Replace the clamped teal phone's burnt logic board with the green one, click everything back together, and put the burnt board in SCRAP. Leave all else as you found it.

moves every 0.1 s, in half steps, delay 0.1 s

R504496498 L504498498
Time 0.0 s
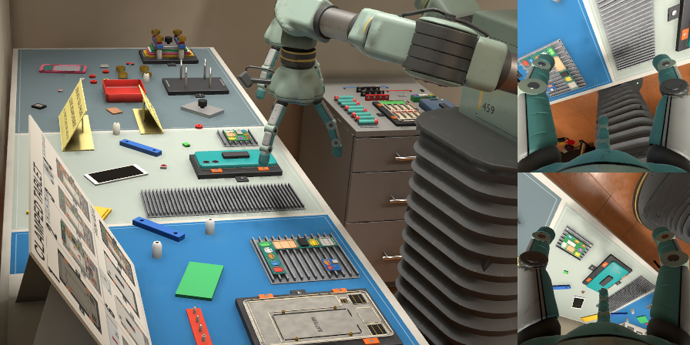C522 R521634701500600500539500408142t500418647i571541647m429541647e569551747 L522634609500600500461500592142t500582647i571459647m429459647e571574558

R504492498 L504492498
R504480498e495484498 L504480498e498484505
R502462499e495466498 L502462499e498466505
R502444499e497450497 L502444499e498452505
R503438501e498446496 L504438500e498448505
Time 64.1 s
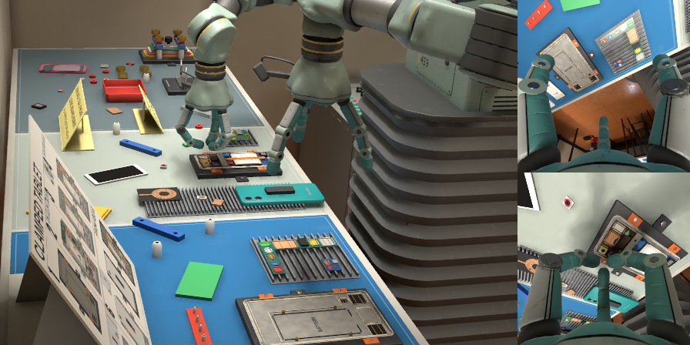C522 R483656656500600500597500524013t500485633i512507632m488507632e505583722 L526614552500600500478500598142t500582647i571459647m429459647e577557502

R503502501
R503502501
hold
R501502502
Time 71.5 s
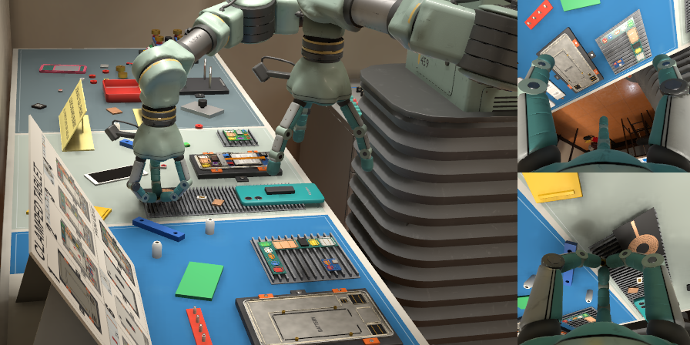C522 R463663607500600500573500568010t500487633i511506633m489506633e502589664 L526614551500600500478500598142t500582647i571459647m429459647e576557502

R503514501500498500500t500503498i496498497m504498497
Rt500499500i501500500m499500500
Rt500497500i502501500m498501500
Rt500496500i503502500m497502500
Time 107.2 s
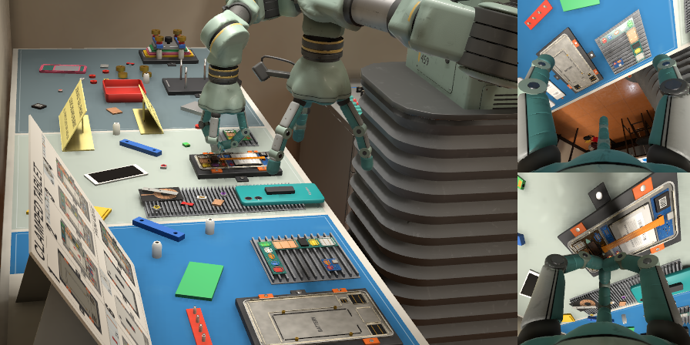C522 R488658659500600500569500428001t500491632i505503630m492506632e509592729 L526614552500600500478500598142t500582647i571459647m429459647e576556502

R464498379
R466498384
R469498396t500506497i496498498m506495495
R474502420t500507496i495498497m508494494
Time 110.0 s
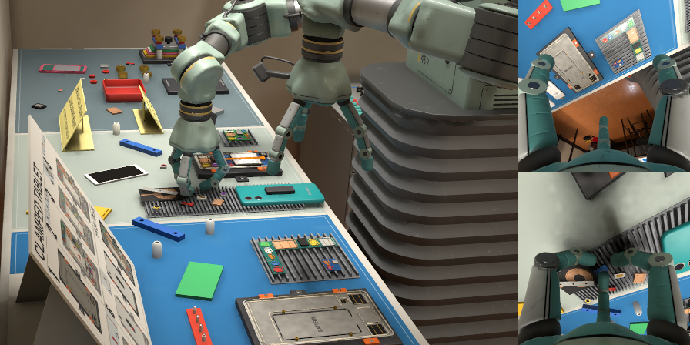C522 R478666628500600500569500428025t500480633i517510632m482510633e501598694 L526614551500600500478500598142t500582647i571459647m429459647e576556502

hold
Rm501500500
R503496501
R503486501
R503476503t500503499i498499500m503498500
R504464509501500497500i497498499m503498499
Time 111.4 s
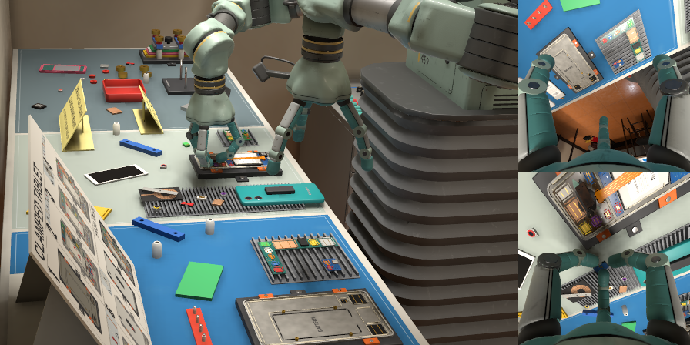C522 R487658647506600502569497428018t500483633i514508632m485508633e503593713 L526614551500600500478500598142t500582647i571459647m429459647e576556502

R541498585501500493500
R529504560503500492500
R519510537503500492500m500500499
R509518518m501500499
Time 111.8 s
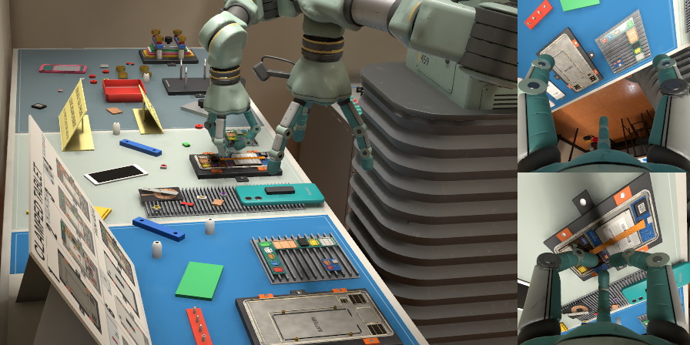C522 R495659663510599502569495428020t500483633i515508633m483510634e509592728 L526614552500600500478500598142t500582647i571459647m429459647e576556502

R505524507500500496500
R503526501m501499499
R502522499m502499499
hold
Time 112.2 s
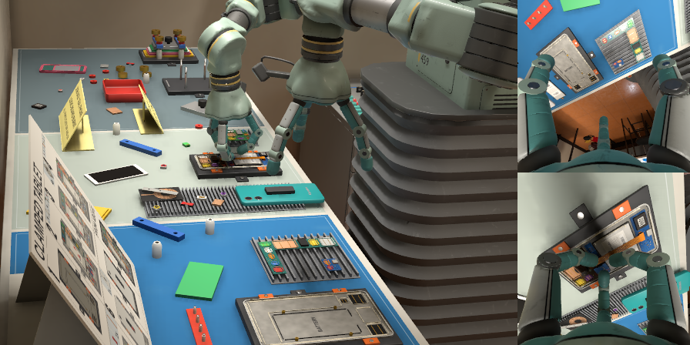C522 R496663665514599503569493428020t500483633i515508633m484510633e510595729 L526614552500600500478500598142t500582647i571459647m429459647e576556502

hold
R503502501m500499500
Rt500505500i496498500m499500501
Rm499500501
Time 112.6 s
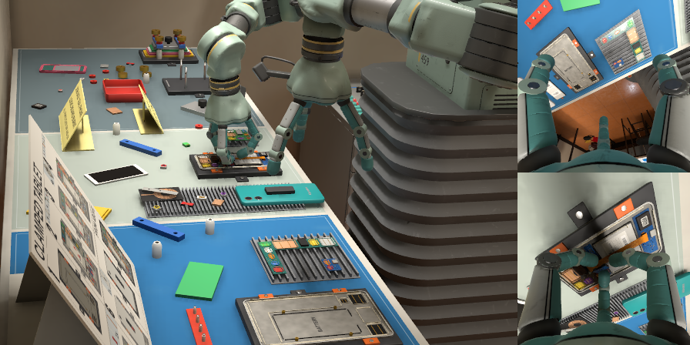C522 R496664665514599503569493428018t500483633i515508633m486509632e510596729 L526614551500600500478500598142t500582647i571459647m429459647e576556502

Rt500505500i496498500
Rt500500499i495498500
Ri496498500
R503500501i496498500
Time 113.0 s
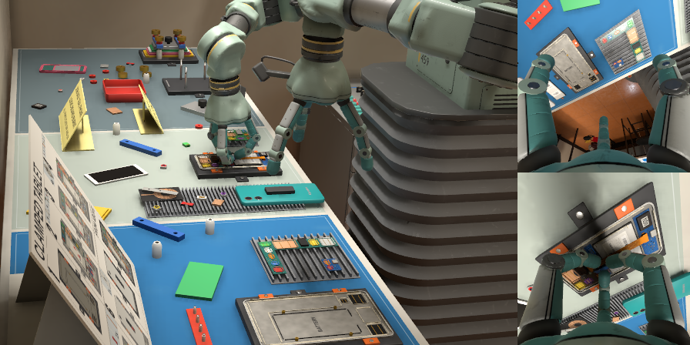C522 R496664665514599503569493428012t500486633i510506633m485510632e510596729 L526614552500600500478500598142t500582647i571459647m429459647e576556502

Ri496497500
Rt500501499i498499498m500499500
Rt500504498i496498496m503498498
Ri496498496
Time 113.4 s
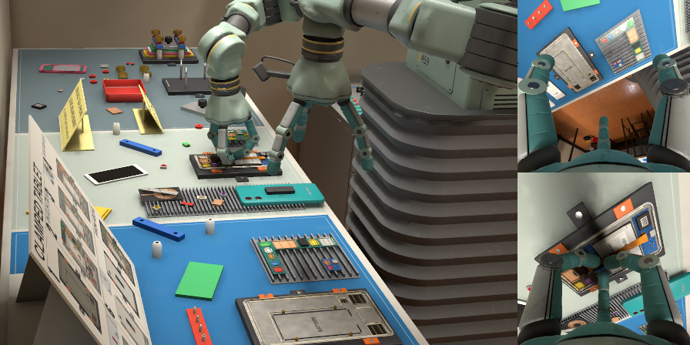C522 R496664665514599503569493428011t500485632i508504633m485509631e510596729 L526614551500600500478500598142t500582647i571459647m429459647e576556502

Rm503498499
Rm502498500
hold
Rm502498499
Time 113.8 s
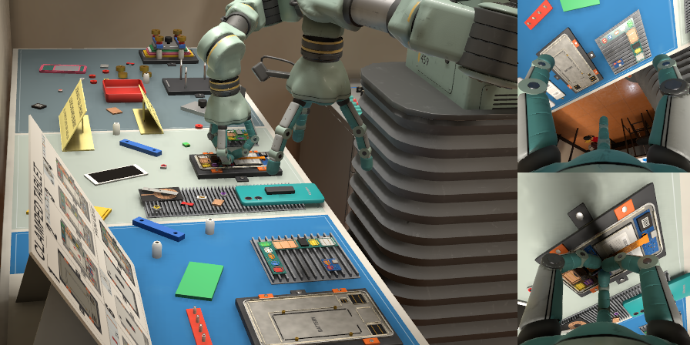C522 R496665665514599503569493428007t500487632i505503630m487508631e510596729 L526614552500600500478500598142t500582647i571459647m429459647e576556502

Rt500503498
hold
R503492501t500502499i500500501m502499500
R503484501t500499500i505503502m500500501
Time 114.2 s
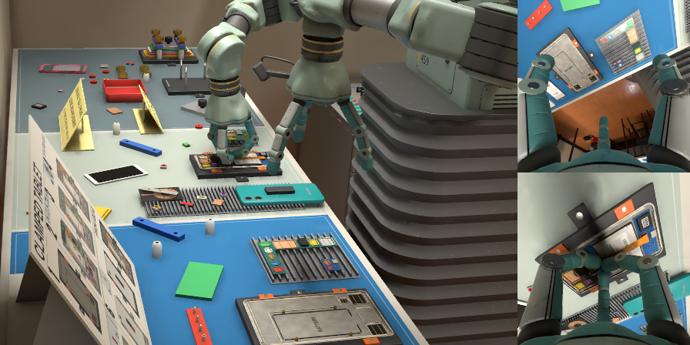C522 R496665665514599503569493428006t500487632i505503630m487508631e510596729 L526614552500600500478500598142t500582647i571459647m429459647e576556502

R503484501t500496500i509505502m498501501
R501486502i509505502m497501502
R501494502t500498499
R501508502
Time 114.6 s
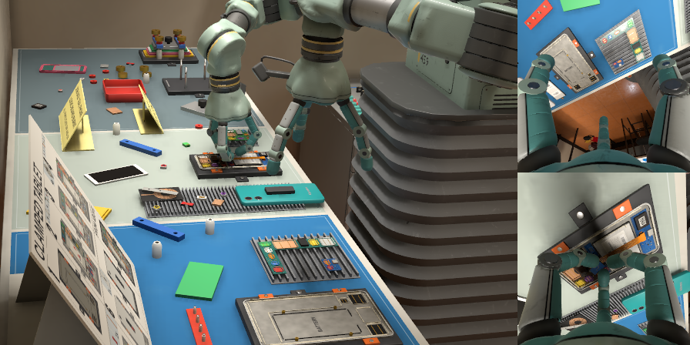C522 R496663665514599503569493428016t500484632i513507632m486508632e510595729 L526614552500600500478500598142t500582647i571459647m429459647e576556502

R501512502t500502500i499499500m501499500
Rt500506500i496498500m504498500
hold
R503504503t500505500i496498500
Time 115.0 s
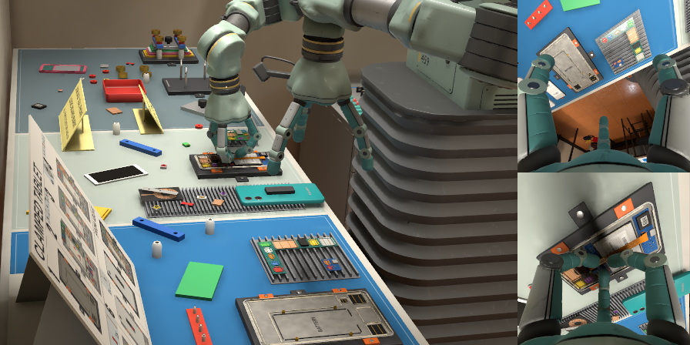C522 R495664665513599503569493428012t500487633i512507633m488508631e510595729 L526614551500600500478500598142t500582647i571459647m429459647e576556502

Rt500504500i496497500m503498501
Rt500504500i496497500m503498501
Rt500505500i495497500m503498501
Rt500505500i495498500m503497501
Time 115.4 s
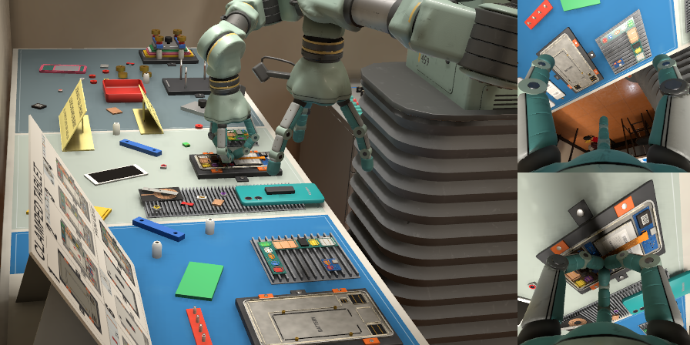C522 R495664664513599503569493428004t500492633i508504633m489507632e510595729 L526614551500600500478500598142t500582647i571459647m429459647e576556502

Rt500500499
Rt500499499m504497500
Rt500503498i497498497m501498499
Rt500506497i494496495m505496497
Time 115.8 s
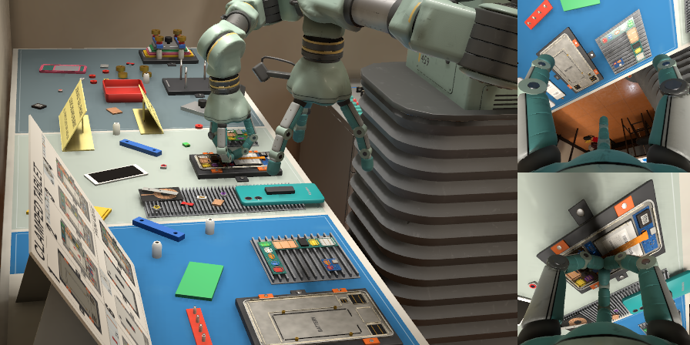C522 R495664664513599503569493428002t500492633i505504634m490507632e510595729 L526614551500600500478500598142t500582647i571459647m429459647e576556502

Rm504497497
Rm503497498
Rt500505497i494496495m502498499
Rt500505497i493495495m503498499
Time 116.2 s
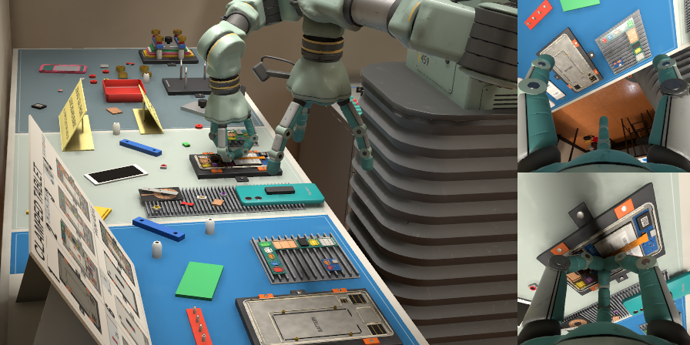C522 R495664665513599503569493428000t500494633i505504633m492505630e510595729 L526614552500600500478500598142t500582647i571459647m429459647e576556502

Rt500506496i493495494m504497498
Ri492494493
Rt500507496i491494493m505497498
Rt500507495i491494492m506496497
Rt500508495i490493492
R503500503i489493491m507495496
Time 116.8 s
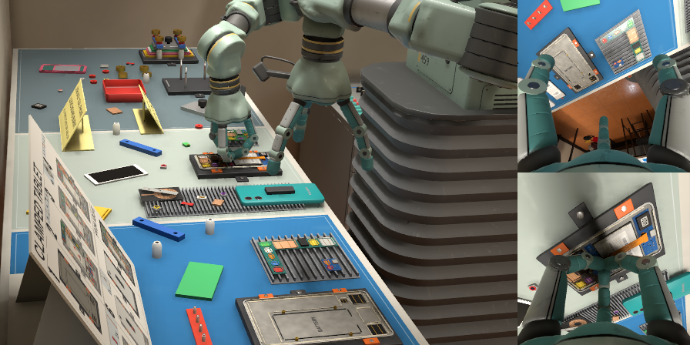C522 R496664665513599503569493428000t500494633i505504633m492505630e510595729 L526614552500600500478500598142t500582647i571459647m429459647e576556502

R503498503t500508494m507495495
R503494503
R503490501t500508494
R503488501
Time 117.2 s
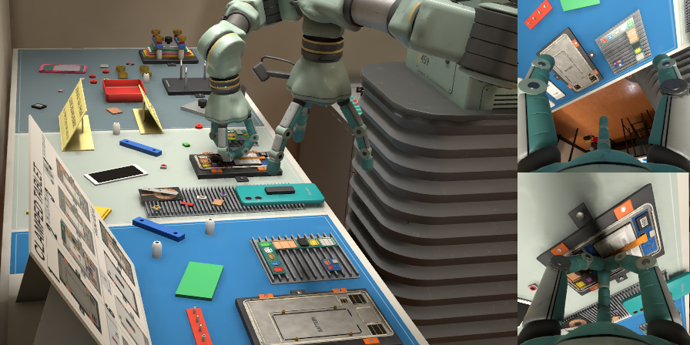C522 R496664665514599503569493428000t500494632i505504633m492505630e510595729 L526614552500600500478500598142t500582647i571459647m429459647e576556502

R502486499
R503480501
R503472501
R503476501
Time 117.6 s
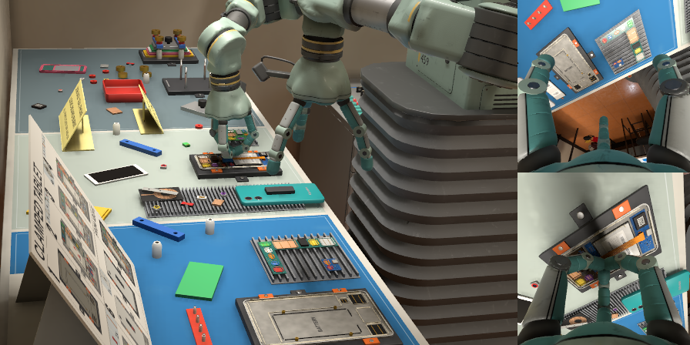C522 R496662665514599503569493428000t500494632i505504633m492505630e510594729 L526614552500600500478500598142t500582647i571459647m429459647e576556502

R503486501t500506496i492494493m504497497
R501494502t500501499i497498498m500500501
hold
Ri497498497
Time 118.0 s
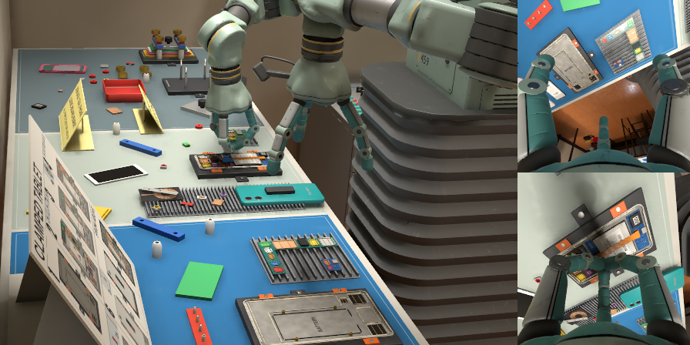C522 R496659665514599503569493428000t500494633i505504633m492505631e509592730 L526614552500600500478500598142t500582647i571459647m429459647e576556502

Ri497498497
R503508501t500500499i499499498m499500500
R503524501t500494500i504502499m497501501
R503526501t500489500i509505499m494503501
R502516499t500489500i509505500
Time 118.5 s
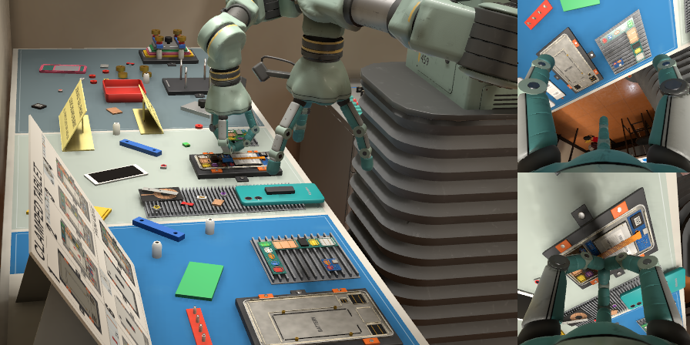C522 R496660665514599503569493428002t500492633i506505633m491505632e510593730 L526614552500600500478500598142t500582647i571459647m429459647e576556502

R502508499t500494500
R502512499
R503512501i501500500
hold
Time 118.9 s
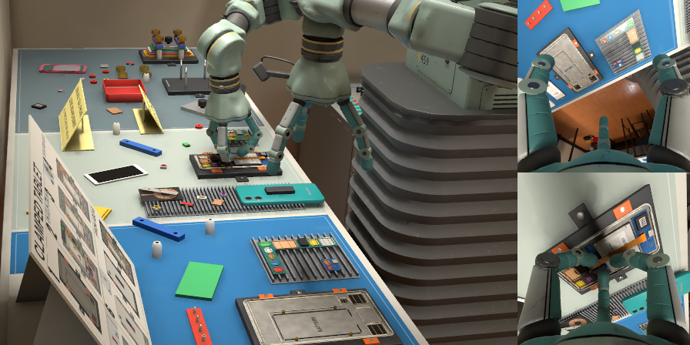C522 R496664665514599503569493428019t500482633i515510633m486508632e510595729 L526614552500600500478500598142t500582647i571459647m429459647e576556502

Rm498501502
Rt500502500i499498500m498501503
Rt500505500i496497500m502499503
Rt500505500i496497500
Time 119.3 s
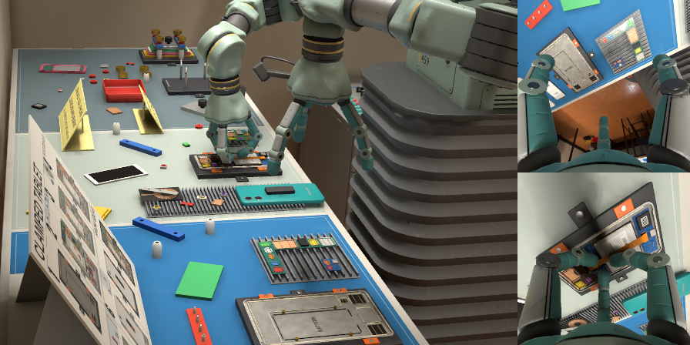C522 R496664665513599503569493428017t500483633i515509633m487508630e510596729 L526614551500600500478500598142t500582647i571459647m429459647e576556502

Rt500500499i495497500m502498502
Rt500498500i495497500m502498502
Ri495497500m503498502
Ri495497500
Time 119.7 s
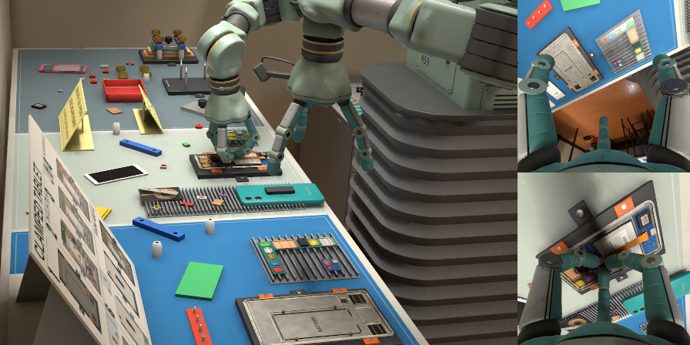C522 R495664664513599503569493428010t500484632i509505633m489507631e510596729 L526614551500600500478500598142t500582647i571459647m429459647e576556502

Ri495497499m503498501
Rm503497501
Ri499500500
Rm503498501
hold
Rm504497501
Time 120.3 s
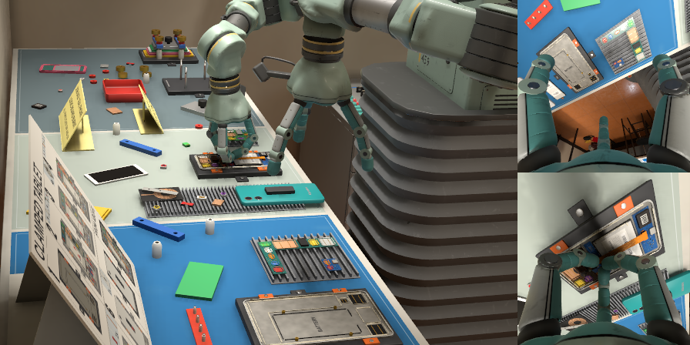C522 R495664664513599503569493428007t500484633i505503633m490506632e510595729 L526614551500600500478500598142t500582647i571459647m429459647e576556502

hold
Rt500503499i497498498m502498499
Rt500505497i494496495m504497497
Rt500505497i492496494m503498497
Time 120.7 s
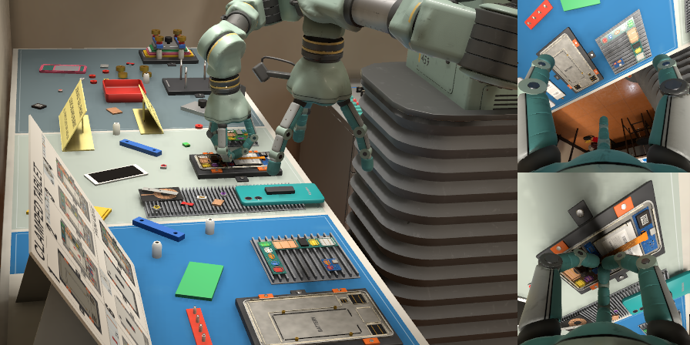C522 R496664664513599503569493428003t500485632i505502633m493504631e510595729 L526614551500600500478500598142t500582647i571459647m429459647e576556502

Rt500504498m504498498
Rt500503499i492497495m505498498
Rt500501500i495499497m502500500
Rt500499501i496500499m501501502
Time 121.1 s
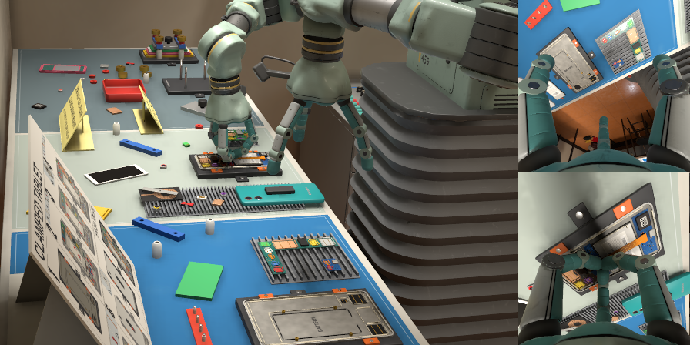C522 R496664665513599503569493428000t500489631i505501632m492503629e510596729 L526614551500600500478500598142t500582647i571459647m429459647e576556502

hold
Rm501500501
Rt500503499i493497496m504498499
Rt500506496i488495491m509496495
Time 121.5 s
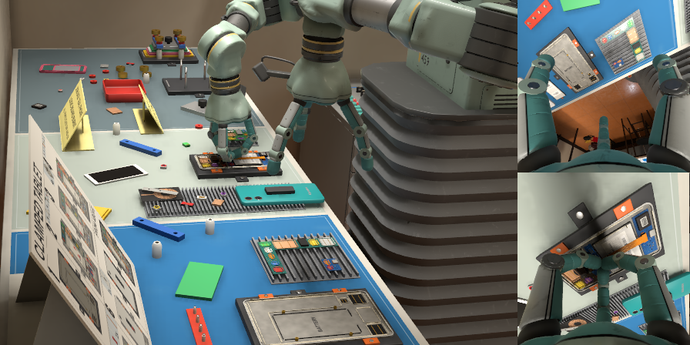C522 R496664665513599503569493428001t500488631i505501633m492504630e510596729 L526614552500600500478500598142t500582647i571459647m429459647e576556502

Rt500507496i487494490m510495494
Rt500502499i492497495m505498499
Rt500499501i495500498m501501501
Rt500499502i499502501m498502503
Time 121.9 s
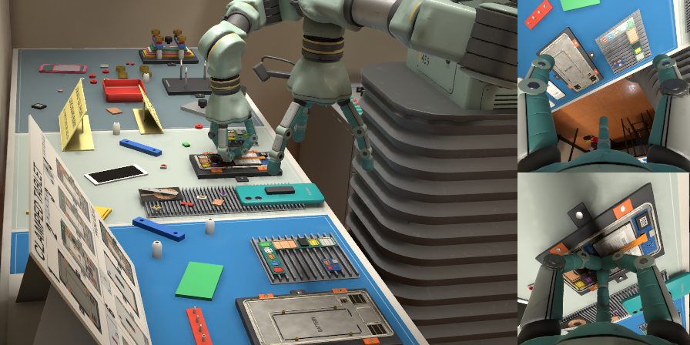C522 R496664665513599503569493428000t500489631i505500632m493503630e510596729 L526614551500600500478500598142t500582647i571459647m429459647e576556502

Rt500503501i499502500m502500502
hold
Rt500505500
Rt500505500i498501499m502499502
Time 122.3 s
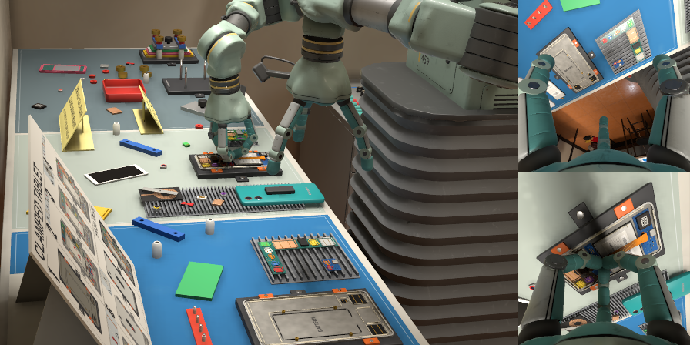C522 R495664665513599503569493428000t500490633i506502634m494504630e510595729 L526614551500600500478500598142t500582647i571459647m429459647e576556502

Rt500505500
Rt500504499m502498502
Rt500502498i497500498m498500501
Rt500503497i494498496m501498499
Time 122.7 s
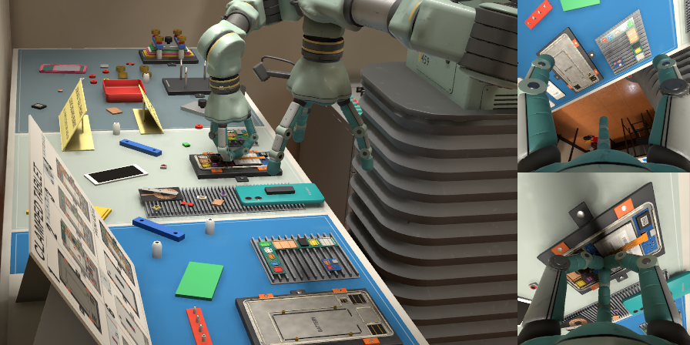C522 R495664665513599503569493428000t500493634i507503635m494504631e510595729 L526614551500600500478500598142t500582647i571459647m429459647e576556502

hold
hold
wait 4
R503502503i495499497
R503498503
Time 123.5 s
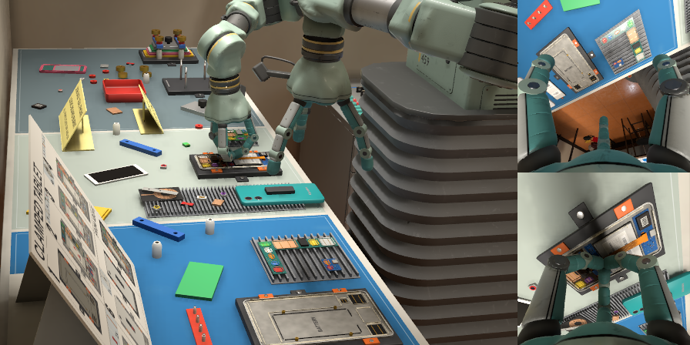C522 R496664665513599503569493428000t500493633i506503634m494505630e510595729 L526614551500600500478500598142t500582647i571459647m429459647e576556502

R503494503m502498500
R503492501m502498500
R503488501
R503486501i496498497
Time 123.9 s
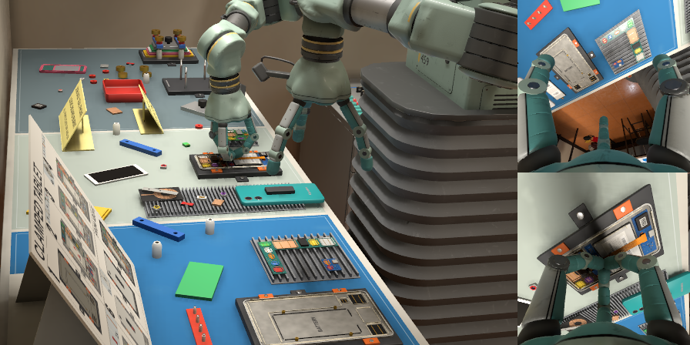C522 R496663665514599503569493428000t500493633i506504634m493505632e510595729 L526614552500600500478500598142t500582647i571459647m429459647e576556502

R503480501
R503474501t500502498
R501476502
R501484502
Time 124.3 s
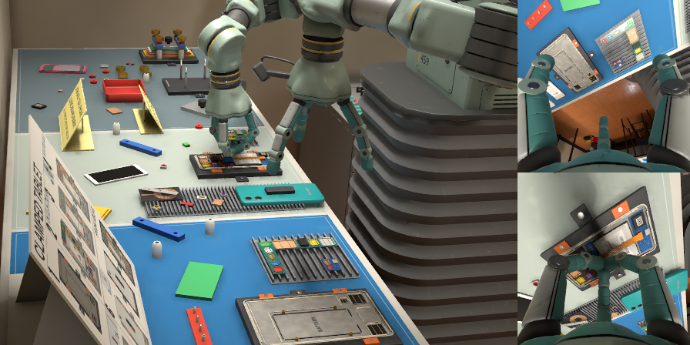C522 R496660665514599503569493428000t500493633i506504634m493504632e510593730 L526614552500600500478500598142t500582647i571459647m429459647e576556502

hold
hold
hold
R502514499i497499497m502499499
R502526499t500498499i501501498m499500500
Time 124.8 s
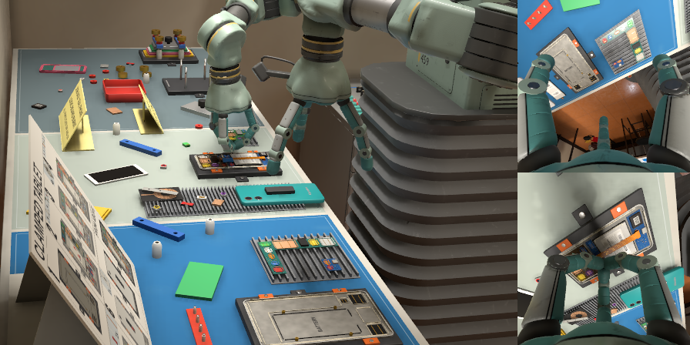C522 R496659665514599503569493428000t500492633i506504634m493504632e510592730 L526614552500600500478500598142t500582647i571459647m429459647e576556502

R503526501t500493500i507504499m494503501
R503514501t500490500i509506499m492504501
R503508501i508505500
R503512501t500496500
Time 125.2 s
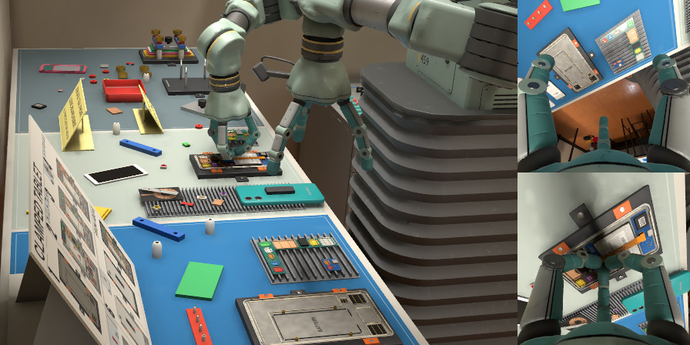C522 R496663665514599503569493428011t500486633i511507632m489506632e510595729 L526614552500600500478500598142t500582647i571459647m429459647e576556502

Ri502501500
R503506501
Ri500499500m497501503
Rt500506500i496497500m501499503
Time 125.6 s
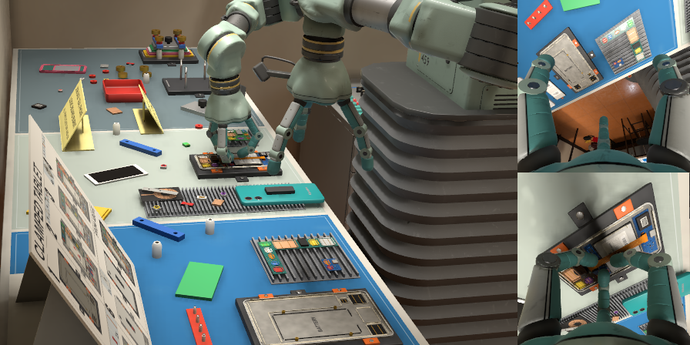C522 R496664665513599503569493428018t500482633i515510632m487507630e510596729 L526614551500600500478500598142t500582647i571459647m429459647e576556502

hold
Ri496497500m502499503
Rt500505500i496497500m502499502
Rt500504500i496497500m502498502
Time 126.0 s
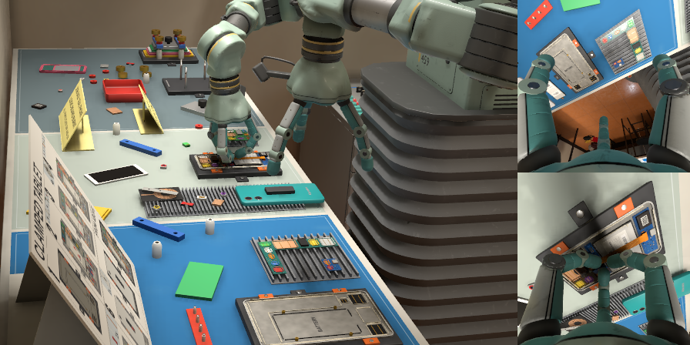C522 R495664664513599503569493428010t500488633i511507632m489507631e510596729 L526614551500600500478500598142t500582647i571459647m429459647e576556502

Rt500505500i496498500m502498502
Rt500505500i496498500m502499502
Rt500504500i496498500m502499503
R503504503i496497500
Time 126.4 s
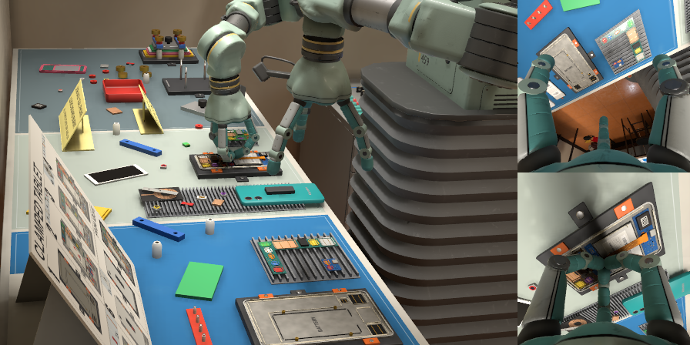C522 R496664665513599503569493428000t500493633i508505633m493505630e510596729 L526614552500600500478500598142t500582647i571459647m429459647e576556502

Rm502498502
Rm502498502
hold
Rt500503498i497498497m499500501
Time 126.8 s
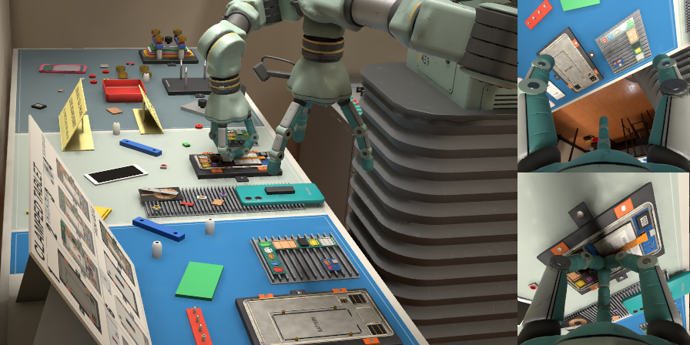C522 R495664665513599503569493428000t500493634i507504635m494504631e510595729 L526614551500600500478500598142t500582647i571459647m429459647e576556502

Rt500505497i494497496m501499499
hold
hold
Rt500504497
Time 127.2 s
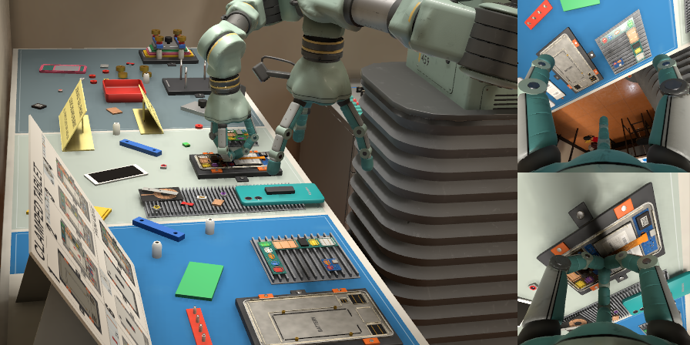C522 R496664665513599503569493428000t500493634i507504634m493505631e510596729 L526614551500600500478500598142t500582647i571459647m429459647e576557502

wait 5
Ri495497496
hold
Ri495498496
Rt500503497
Rt500503498
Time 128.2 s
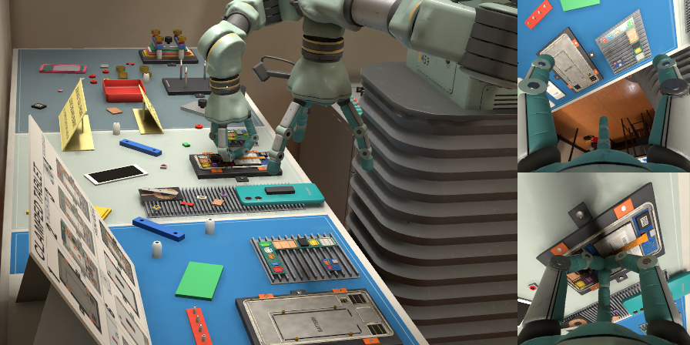C522 R496664665513599503569493428000t500494633i507504634m493505630e510596729 L526614551500600500478500598142t500582647i571459647m429459647e576556502

Ri496498497
R503502503
R503498503
R503496503t500502498
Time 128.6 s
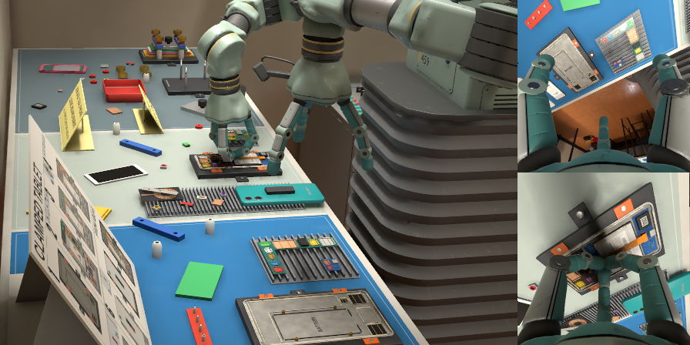C522 R496664665513599503569493428000t500494633i507504634m493505630e510596729 L526614551500600500478500598142t500582647i571459647m429459647e576556502

R503492501m502498500
R503488501
R503486501
R503482501
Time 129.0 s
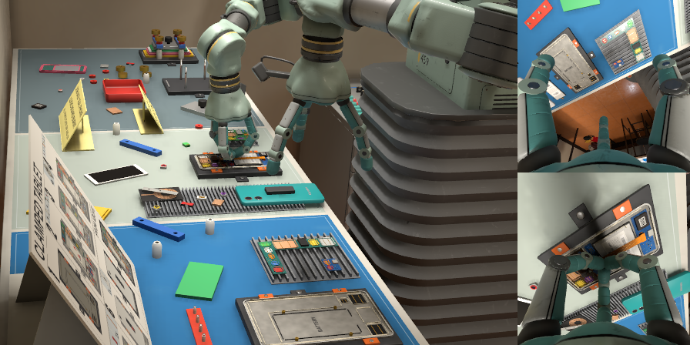C522 R496663665514599503569493428000t500493633i507504634m493504631e510595729 L526614552500600500478500598142t500582647i571459647m429459647e576556502

R501474502
R501474502
hold
R503492501
